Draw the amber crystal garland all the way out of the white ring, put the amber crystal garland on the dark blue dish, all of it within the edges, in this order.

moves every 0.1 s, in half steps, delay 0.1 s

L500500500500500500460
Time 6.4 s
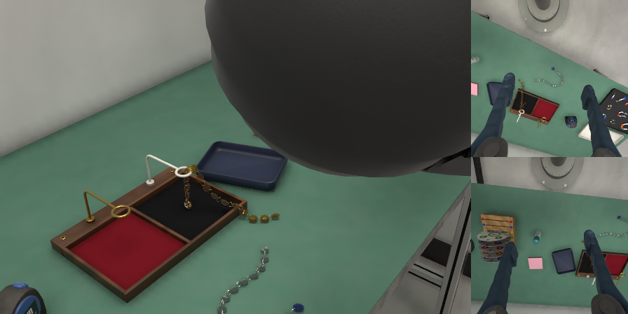C533 R563572429500600500459500409124e616517493 L533563366500600500460500408124e511518287

L495502505500500500460
L486504515500498500460
L470512534500496500500
L449522557500494500460
L433534576500494500460
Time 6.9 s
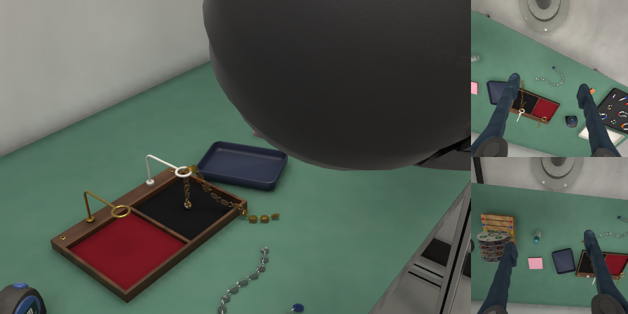C533 R563572429500600500459500409124e616517493 L530564369500600500461500408085e510518291

L419544589500492500460
L416552594500490502466
L414560596502490502500
L416566594502490502500e493538580
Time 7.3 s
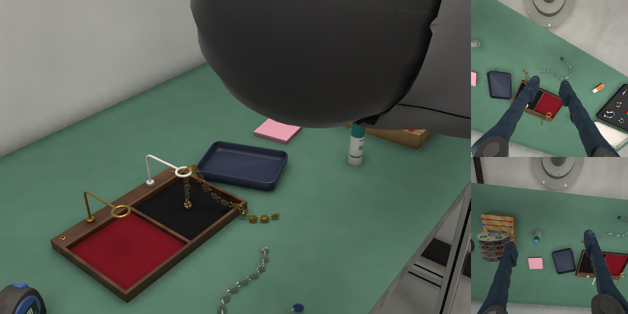C533 R563572429500600500459500409124e616517493 L519570381501600499465500406032e509519300

L417574591502490502500
L422582588502490502500
L425590584502490502500
L430598577502490502500
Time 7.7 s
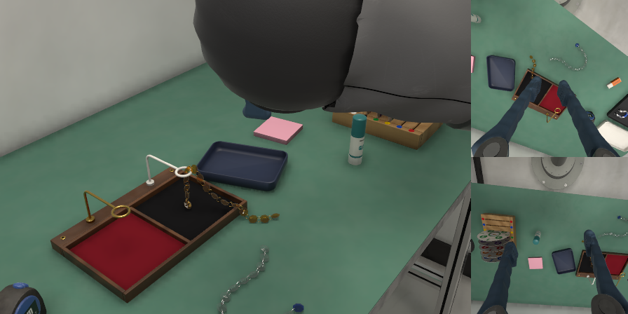C533 R563572429500600500459500409124e616517493 L504584398501600499471499404032e508527318

L435608572502490502500
L444616562502490502500
L454622551503490503500
L465620538503490503500e514578542
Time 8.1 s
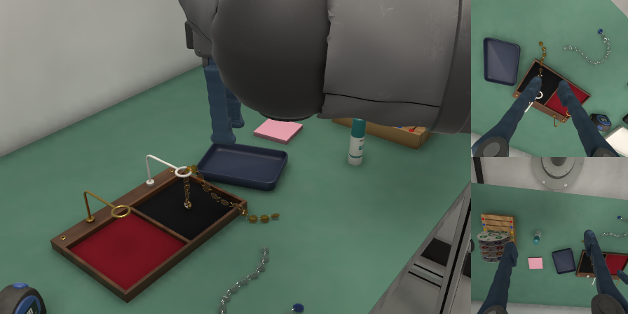C533 R563572429500600500459500409124e616517493 L494599409501600499476499403032e509534327

L478612524e513574527
L487590514502496502500e511560517
L494564507
L497536503502498502500
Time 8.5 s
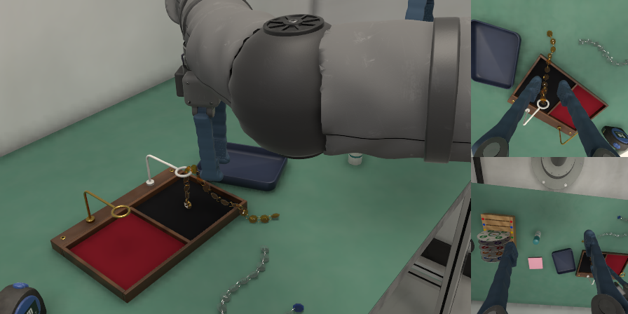C533 R563572429500600500459500409124e616517493 L490618414501600499480500402032e511546334

hold
L500506500
hold
hold
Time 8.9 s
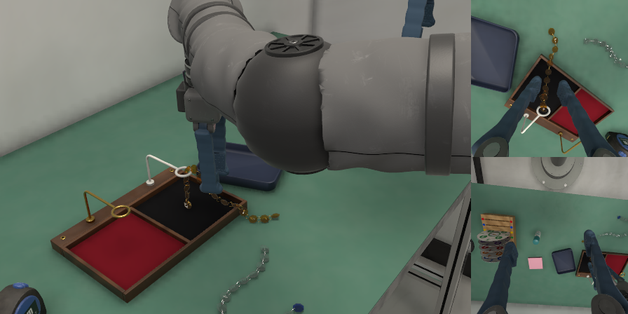C533 R563572429500600500459500409124e616517493 L489622414500600500481500402032e512549334

hold
L497508503
L496520507
L494534509
L494542509
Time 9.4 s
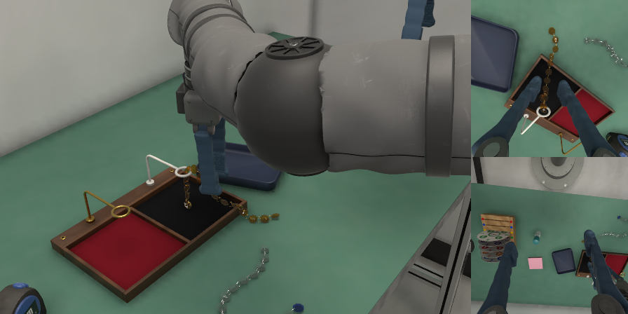C533 R563572429500600500459500409124e616517493 L489624415500600500481500402032e512550335

L496540507
L497530503
L500518502
hold
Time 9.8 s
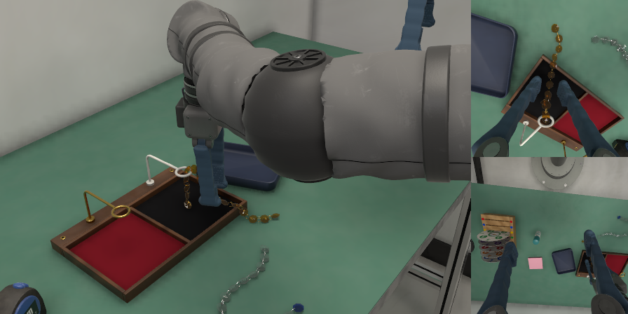C533 R563572429500600500459500409124e616517493 L488630416500600500481500402032e513553337

L500502500
hold
hold
L500500500500500500468
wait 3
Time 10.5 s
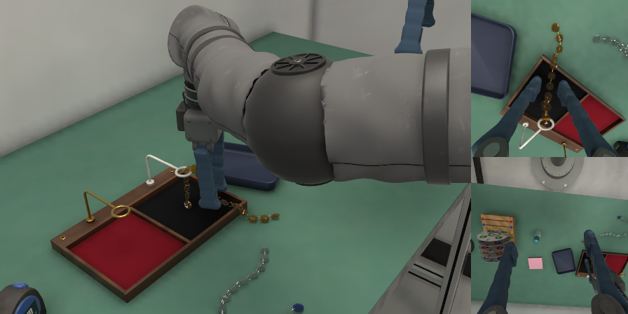C533 R563572429500600500459500409124e616517493 L488631416500600500481500402032e513554337

hold
hold
hold
hold
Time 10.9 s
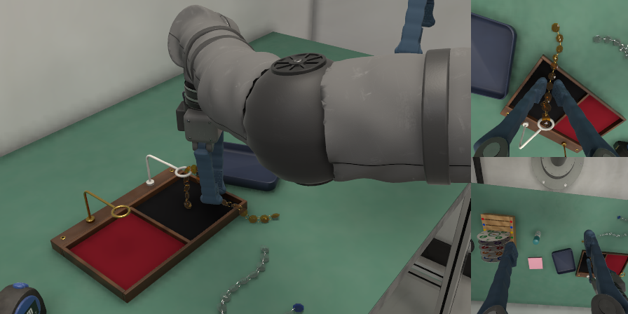C533 R563572429500600500459500409124e616517493 L488631416500600500481500402011e513554337

L500492500
L500480500
L496458501
L491430502
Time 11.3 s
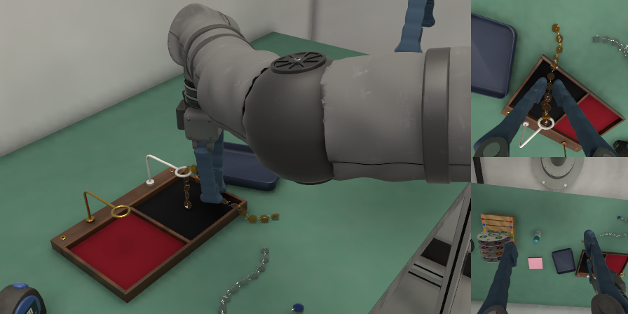C533 R563572429500600500459500409124e616517493 L488630416500600500481500402011e513553337

L485406503
L477388503
L474380505
L474376505e501430515
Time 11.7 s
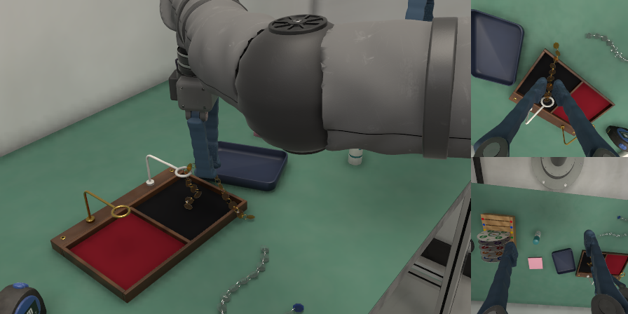C533 R563572429500600500459500409124e616517493 L486616416500600500481500402011e512544337

L483374504498498500500
L489372502498492500500
L497382505500484500500
L503400513502476500500
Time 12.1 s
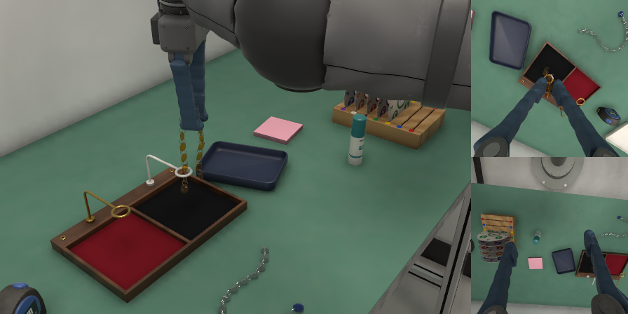C533 R563572429500600500459500409124e616517493 L482595417500600500482500402011e512532339

L509428526505472503500
L515458544509468506500
L520484558513468507500
L523500566515468507500
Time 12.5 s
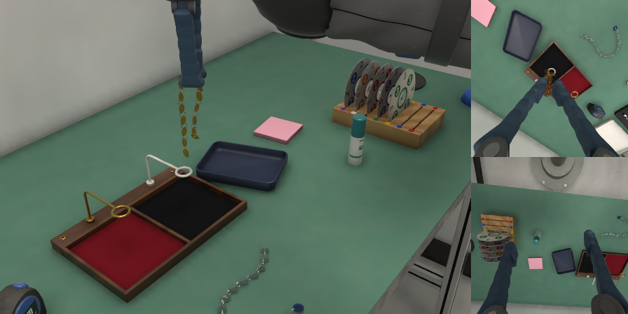C533 R563572429500600500459500409124e616517493 L483581421498600502497502400011e514524341

L522514568517468508500
L524530571517468508500e509544526
L524546571517468508500
L524560571519468506500
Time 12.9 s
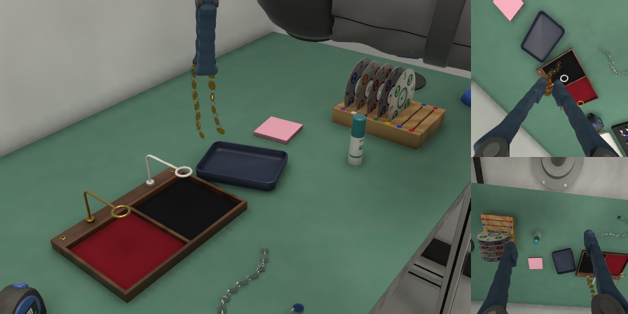C533 R563572429500600500459500409124e616517493 L488583433492599511518512402011e516530347

L524564571519468506500
L524564569519468506500
L521552562518472504500
L516538548516476503500
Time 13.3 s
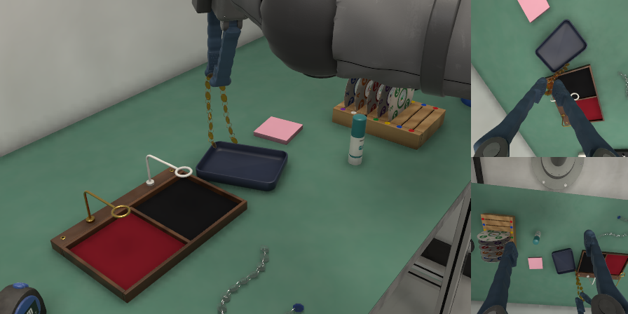C533 R563572429500600500459500409124e616517493 L491593444487598518533521408011e518538351

L510522531510484502500
L505510515
L503504507
hold
